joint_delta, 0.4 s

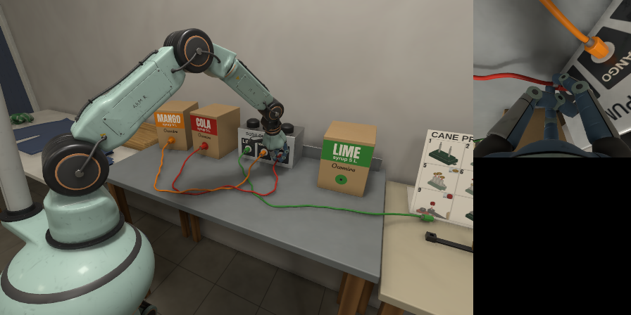R joints 24 43 81 21 32 -39, 613 -239 63, 35 0 -94, 94 0 35, 19, tips 0 28 102, 8 4 149, -15 4 149. Torso joints 286. Base. Camera -275 -561 532, 78 45 -44, 49 -87 -2

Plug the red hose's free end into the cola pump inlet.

R499503493496505505484t500500500i491495494m507500498 B500500500
